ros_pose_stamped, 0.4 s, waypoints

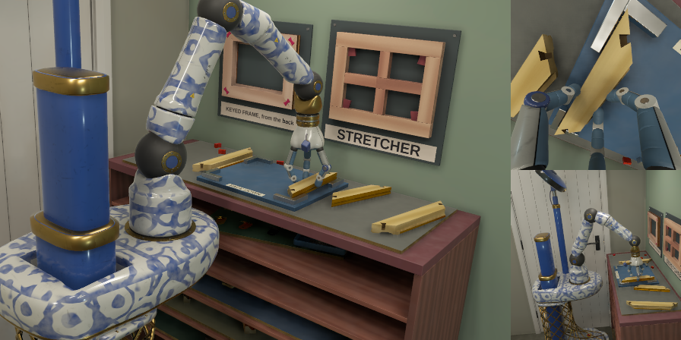R 463 -131 48, 3 -6 -100, 0 100 -6, 37, tips 0 -33 146, 18 15 144, -18 15 144. Base. Camera -775 -881 519, 77 57 -30, 61 -79 6
pose: {position: {x: 0.4628, y: -0.1308, z: 0.0484}, orientation: {x: -0.001, y: 0.999, z: -0.028, w: 0.017}}
gripper: {position: 0.0371}
thumb: {thumb_x: 0.0000, thumb_y: -0.0334, thumb_z: 0.1464}
index: {index_x: 0.0178, index_y: 0.0150, index_z: 0.1441}
middle: {middle_x: -0.0176, middle_y: 0.0148, middle_z: 0.1441}
base: {forward: 0.0000, left: 0.0000, turn_left: 0.000}

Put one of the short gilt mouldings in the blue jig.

pose: {position: {x: 0.4645, y: -0.1318, z: 0.0437}, orientation: {x: -0.002, y: 1.000, z: -0.028, w: 0.002}}
gripper: {position: 0.0226}
thumb: {thumb_x: 0.0000, thumb_y: -0.0284, thumb_z: 0.1454}
index: {index_x: 0.0148, index_y: 0.0120, index_z: 0.1431}
middle: {middle_x: -0.0146, middle_y: 0.0118, middle_z: 0.1431}
base: {forward: -0.0003, left: 0.0001, turn_left: 0.000}
